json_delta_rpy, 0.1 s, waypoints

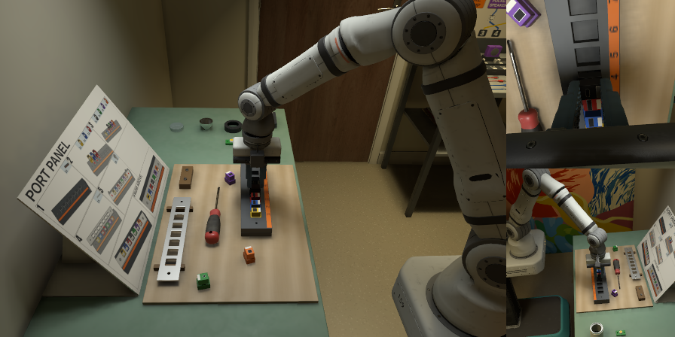R 467 -327 73, 0 1 -100, -100 2 0, 20. Base. Camera 529 409 674, -6 -80 -60, -100 5 3

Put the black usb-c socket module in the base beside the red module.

{"arm": {"position": {"x": 0.1, "y": 0.0, "z": -2.2}, "rotation": {"roll": 0.0, "pitch": 0.0, "yaw": 0.4}, "grip": 0.00}}
